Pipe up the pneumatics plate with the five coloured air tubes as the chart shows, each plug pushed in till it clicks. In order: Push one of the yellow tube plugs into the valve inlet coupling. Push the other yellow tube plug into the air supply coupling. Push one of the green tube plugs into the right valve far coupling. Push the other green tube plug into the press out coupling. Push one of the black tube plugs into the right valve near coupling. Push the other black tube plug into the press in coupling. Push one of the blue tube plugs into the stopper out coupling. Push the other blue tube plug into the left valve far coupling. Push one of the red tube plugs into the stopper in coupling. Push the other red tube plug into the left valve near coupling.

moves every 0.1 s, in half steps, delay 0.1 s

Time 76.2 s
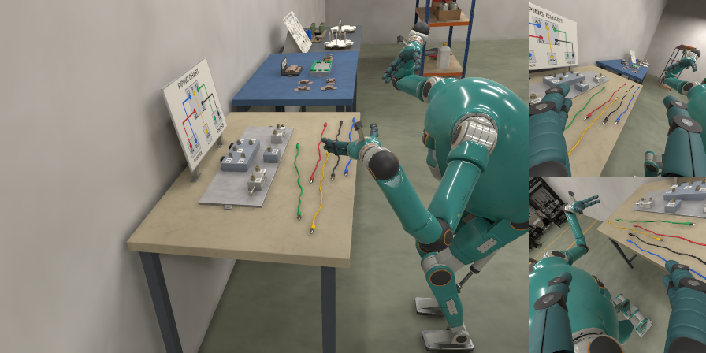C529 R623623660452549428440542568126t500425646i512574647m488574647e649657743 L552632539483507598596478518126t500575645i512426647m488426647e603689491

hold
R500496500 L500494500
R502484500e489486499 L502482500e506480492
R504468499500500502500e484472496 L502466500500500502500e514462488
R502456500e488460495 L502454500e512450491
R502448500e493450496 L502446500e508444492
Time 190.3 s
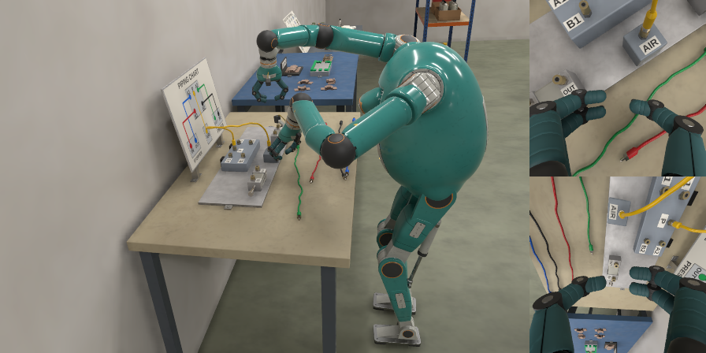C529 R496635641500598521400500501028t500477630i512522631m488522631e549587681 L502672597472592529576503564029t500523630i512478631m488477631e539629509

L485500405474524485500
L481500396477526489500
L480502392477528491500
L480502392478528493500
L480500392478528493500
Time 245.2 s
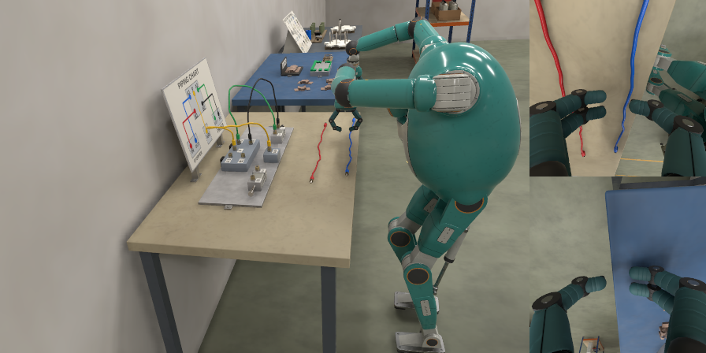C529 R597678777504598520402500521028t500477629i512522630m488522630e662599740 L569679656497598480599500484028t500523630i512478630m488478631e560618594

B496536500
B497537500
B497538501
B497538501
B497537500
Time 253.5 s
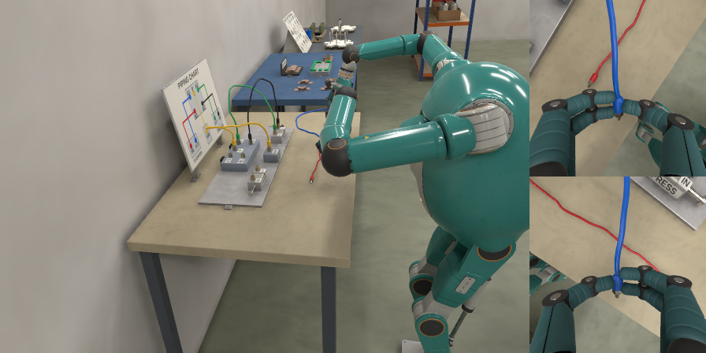C529 R558661664470595490460497592005t500488629i512510631m488511631e650602679 L544664579486593535595502533006t500513629i512489630m488490631e537623488

R421484411489538533500 L456482477527474512500
R416488410491536535500t500517488i500486491m500484491 L452484478527474512500
R413492413494536538500t500516489i500486492m500485491 L450488478526474515500
R411494413497534540500 L449492481524472517500e509522457
R411494415499532539500t500518487i500485490m500483490 L447494483525474519500e510522463
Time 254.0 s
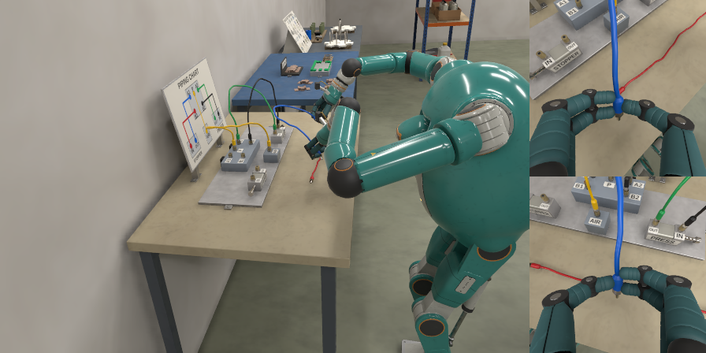C529 R535658640439579499495497600005t500488629i512510631m488511631e637619679 L530660573464578551583502556006t500513629i512489630m488490631e539629472

R411496415503532540500t500517488i500486491m500484491 L443496482525474519500
R412496417508530543500t500519486i500484490m500482489 L443494482523474519500
R416498418514528542500t500521484i500482488m500481488 L445494484521472522500
R419500422516528542500t500522483m500480487 L448496487521474522500e523554491
R417502424517526541500e418580383 L448498487520474524500t500483489i500513493m500516491e533574501
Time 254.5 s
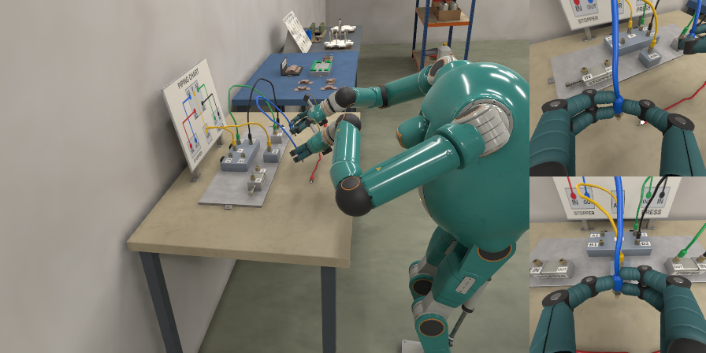C529 R510656617416550524525495597005t500488629i512510631m488511631e607646662 L514658568437557553565502576006t500513629i512489630m488490631e543637464

R419504432519524539500e440584370 L447500485518472527500e541586509
R417506449518520533500e461574373 L449502485518472527500t500481486i500515491m500518489e549590518
R414510474514514524500e472550394 L451502484516474527500t500479485i500517490m500519488e552586523
R411512506509510514500e474516430 L454500486514474528500t500478484m500520487e549572528
R409514531506506509500e475500452 L457502489512474524500e546560531
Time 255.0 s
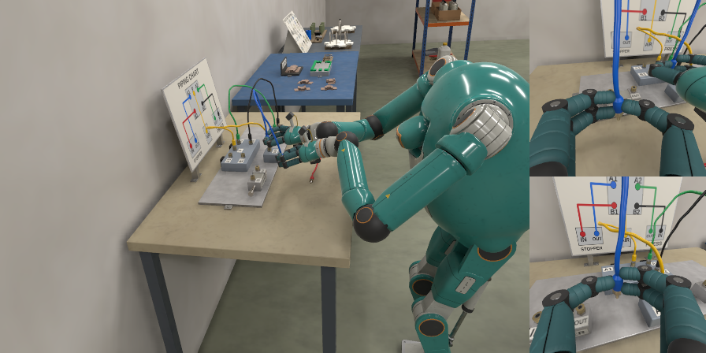C529 R487657603413520544544493590005t500488629i512510631m488511631e591665629 L499658563415532541544501590006t500513629i512489630m488490631e554659467

R406514548 L465502491511480520500i500518489e542548530
R406516556e468476474 L474502492508486517500e538540524
R412514555e467474471 L485500495504492509500t500480485i500517490m500520488e529528520
R421518551e462464478 L491502498503494503500t500483488i500514492m500517490e518518514
R436512545 Lt500484489i500513493m500516491e510510506
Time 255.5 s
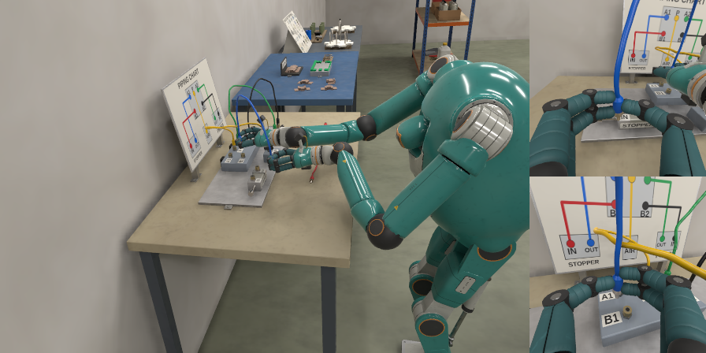C529 R462659614413516546546493589005t500488629i512510631m488511631e581660618 L491658561406517530530500595006t500512629i512489630m488490631e564671475

R453510535e476472483 L500500500500500502500
R473508525e486486483
R489506513e495496489
R495500507t500521485m500481488e499500496
Rt500518488i500485491m500483490
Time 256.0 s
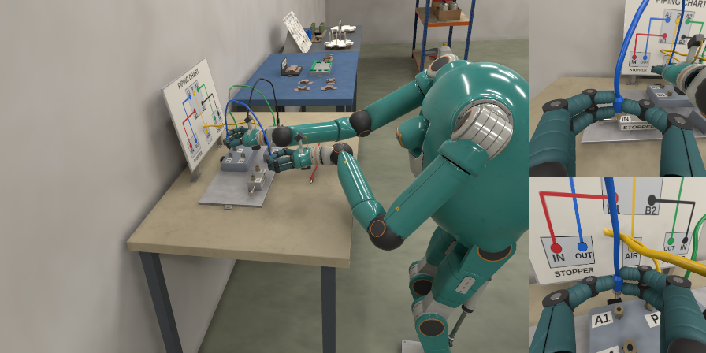C529 R453661620413516546546493589005t500488629i512510631m488511631e575653613 L491658561406515529530500595006t500513630i512489630m488490631e566672475

Rt500516489i500486492m500485491
R500500502
hold
hold
hold
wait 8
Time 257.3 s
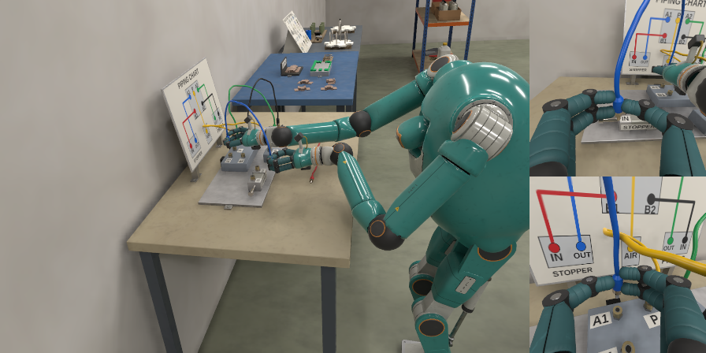C529 R452661620413516546546493589005t500488630i512510631m488511631e575653613 L491658561406516529530500595006t500513630i512489630m488490631e565672475

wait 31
R500506500502500500500
R502514500504500501500
R502524498504500501500
R502530500506500501500
R502528500
R502524500
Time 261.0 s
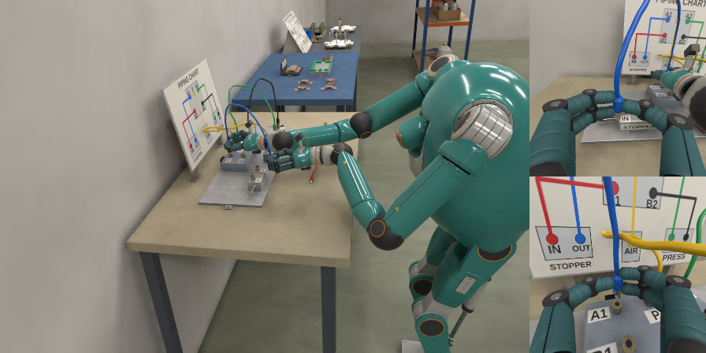C529 R453666620413514547546490588005t500488630i512510631m488511631e576655612 L491658561406516529530500595006t500513630i512489630m488490631e565672475

R500520498
R500522500
R500524500500500498500t500518488i500485491m500484490e501504485
R500532500t500519486i500484490m500482489e502506483
R498538500497500497500t500521484i500482488m500480487
